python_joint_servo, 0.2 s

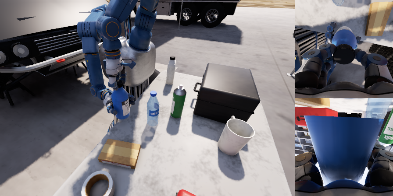R joints -31 101 -16 76 -48 -80 -81, 432 283 869, 17 98 0, -98 17 0, 92, tips 0 -58 116, 15 57 118, -15 57 118. L joints 26 30 18 114 -45 43 -135, 430 270 1000, 0 0 -100, 94 35 0, 32, tips 0 30 115, 16 -24 117, -15 -24 117. Torso joints 266. Camera 798 643 1302, -68 -40 -61, -51 86 0
right.servo_j([-0.546, 1.770, -0.280, 1.327, -0.834, -1.399, -1.411])
right.gripper.move(0.092)
right.move_thumb(0.000, -0.058, 0.116)
right.move_index(0.015, 0.057, 0.118)
right.move_middle(-0.015, 0.057, 0.118)
left.servo_j([0.456, 0.529, 0.312, 1.985, -0.789, 0.744, -2.359])
left.gripper.move(0.032)
left.move_thumb(0.000, 0.030, 0.115)
left.move_index(0.016, -0.024, 0.117)
left.move_middle(-0.015, -0.024, 0.117)
torso.move(0.266)

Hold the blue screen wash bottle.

right.servo_j([-0.546, 1.769, -0.280, 1.328, -0.834, -1.400, -1.412])
right.gripper.move(0.084)
right.move_thumb(0.000, -0.053, 0.116)
right.move_index(0.015, 0.053, 0.118)
right.move_middle(-0.015, 0.053, 0.118)
left.servo_j([0.454, 0.526, 0.314, 1.986, -0.787, 0.747, -2.358])
left.gripper.move(0.017)
left.move_thumb(0.000, 0.011, 0.106)
left.move_index(0.013, -0.007, 0.108)
left.move_middle(-0.013, -0.008, 0.109)
